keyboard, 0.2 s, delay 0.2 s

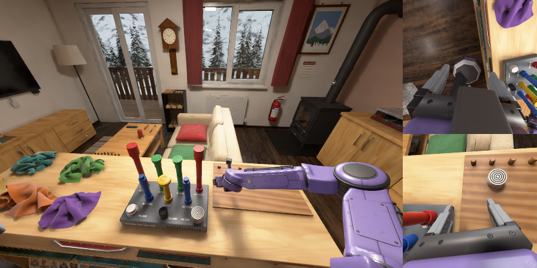R 112 602 466, -7 81 59, 99 0 11, 77. L -534 378 110, 0 100 0, 48 0 88, 94. Base. Camera 709, 0 54 84, 100 0 0

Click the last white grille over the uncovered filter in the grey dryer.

R> d23 f7 w29 e3
